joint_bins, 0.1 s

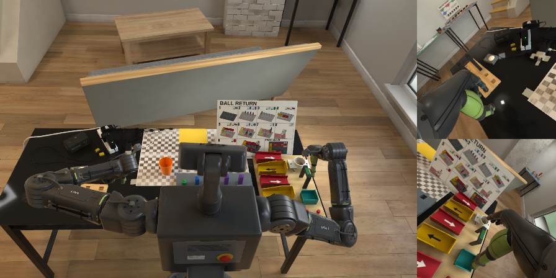R joints 1 56 29 112 61 -91 3, 403 -472 222, -2 0 -100, 100 1 -2, 96, tips 15 -12 123, 21 106 124, 4 106 125, -13 107 122, -28 104 102. L joints 87 75 -105 133 45 -96 132, 376 365 151, 11 -5 -99, -38 -93 1, 19, tips 15 -23 124, 15 -71 125, 6 -43 74, -10 -40 66, -22 -39 59. Torso joints 383. Base. Camera -448 56 1247, 70 -6 -71, -4 -100 5

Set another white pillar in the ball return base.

128 128 128 128 128 128 128 255 128 128 128 128 128 128 128 128 128 128 128 128 128 128 128 129 138 133 116 131 135 117 50 128 128 128 128 128 128 128 128 128 128 128 128 128 128 128 128 128 128 128
